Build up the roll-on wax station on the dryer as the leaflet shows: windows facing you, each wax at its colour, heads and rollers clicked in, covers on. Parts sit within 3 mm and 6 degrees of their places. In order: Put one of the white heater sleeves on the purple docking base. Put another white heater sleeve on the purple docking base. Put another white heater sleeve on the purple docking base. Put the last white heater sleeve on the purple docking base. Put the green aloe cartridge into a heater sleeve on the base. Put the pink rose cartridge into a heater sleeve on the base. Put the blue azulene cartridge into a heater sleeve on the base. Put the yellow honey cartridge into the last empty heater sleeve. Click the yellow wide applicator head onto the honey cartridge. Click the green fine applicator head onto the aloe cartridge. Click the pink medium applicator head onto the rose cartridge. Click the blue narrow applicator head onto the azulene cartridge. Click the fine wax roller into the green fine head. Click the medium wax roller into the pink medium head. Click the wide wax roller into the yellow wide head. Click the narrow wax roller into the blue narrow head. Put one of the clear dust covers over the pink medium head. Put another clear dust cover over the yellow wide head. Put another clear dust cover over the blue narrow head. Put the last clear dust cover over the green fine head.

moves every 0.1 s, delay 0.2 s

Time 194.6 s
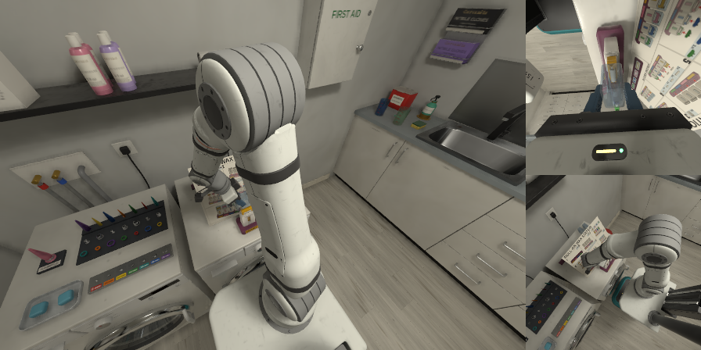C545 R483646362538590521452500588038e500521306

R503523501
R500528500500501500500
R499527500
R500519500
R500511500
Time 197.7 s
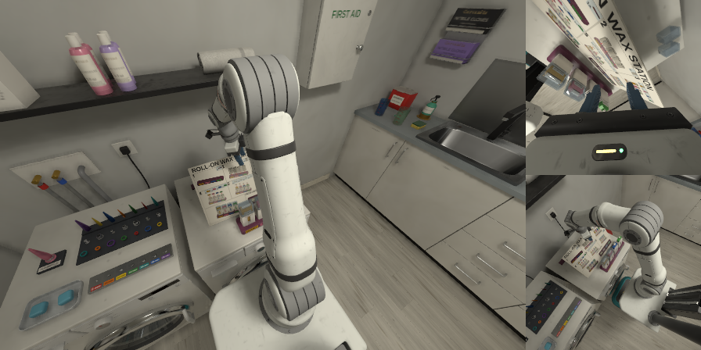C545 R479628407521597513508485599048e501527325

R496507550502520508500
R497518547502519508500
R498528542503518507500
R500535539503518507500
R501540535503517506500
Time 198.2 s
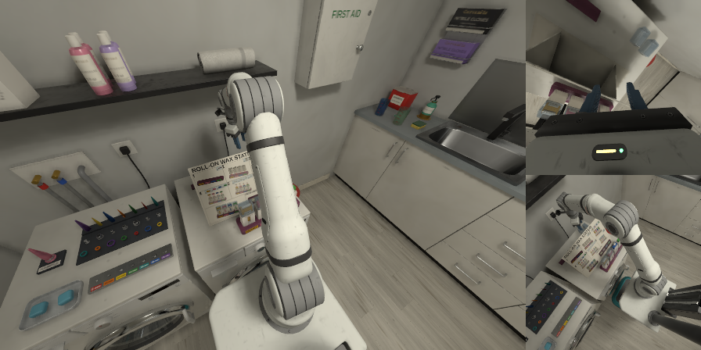C545 R477630436510599509548487587048e499544349

R502542534502516506500
R501543532502515506500
R502544531502515506500
R502545529502515506500
R503545529502515505500
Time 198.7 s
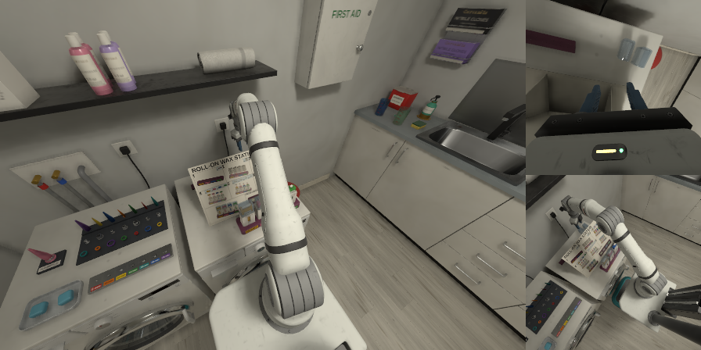C545 R477650454503599510572491569048e499560363

R503543527502515505500
R503540524501513506500
R502532519501510505500
R502522513501507503500
R501511506
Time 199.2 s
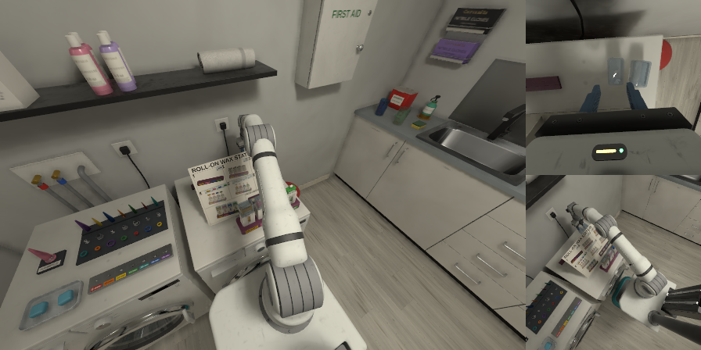C545 R478675470495599512589499545048e501588377

R500503502501501500500
hold
hold
R498510500
R497520501
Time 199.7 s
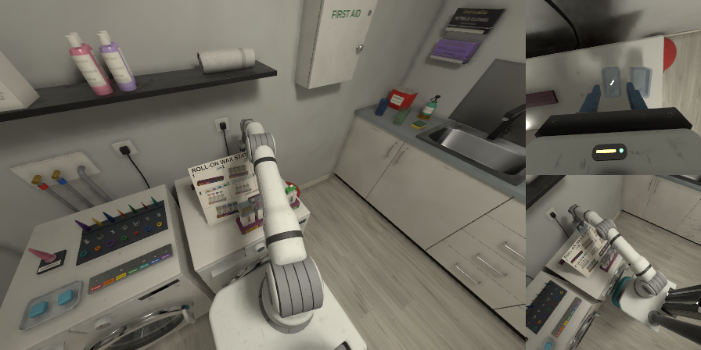C545 R479679472494599513592500540048e501592378

R497525501
R499521501
R500513499
R500505500
hold
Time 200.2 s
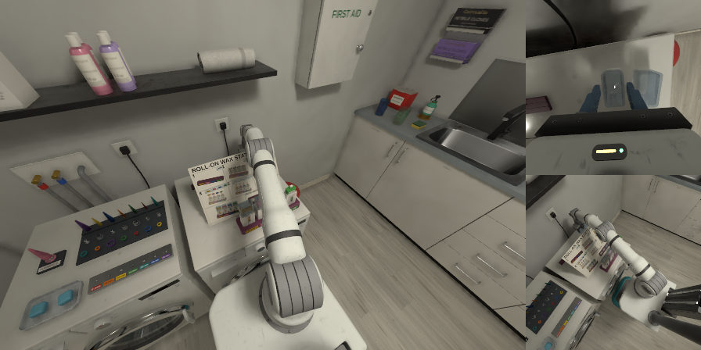C545 R478689473494599513591500540048e500599379

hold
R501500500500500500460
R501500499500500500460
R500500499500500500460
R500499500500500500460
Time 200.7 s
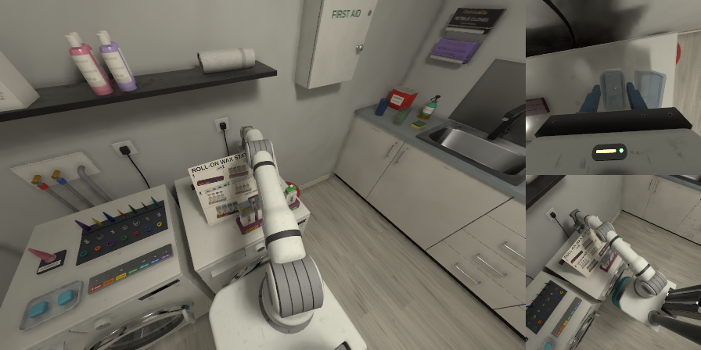C545 R478690473494599514591500540048e500599380

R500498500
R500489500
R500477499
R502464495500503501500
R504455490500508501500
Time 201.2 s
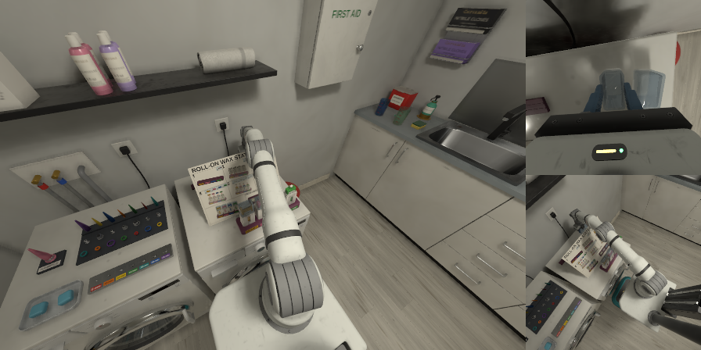C545 R478688473494599513591500540038e500598379

R506449485500511500500
R507448482499513500500
R509448480499515501500
R510449479499517501500
R510449477499518501500
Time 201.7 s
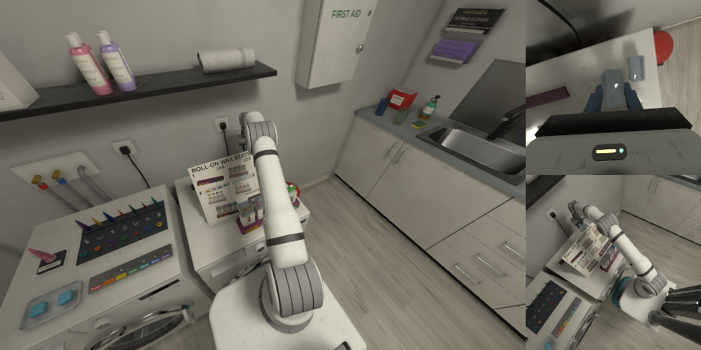C545 R480665467495599514597501526037e502576373

R510449476499518501500
R511450475499518500500
R512452473500518500500
R513455470500518501500
R515459466499519501500
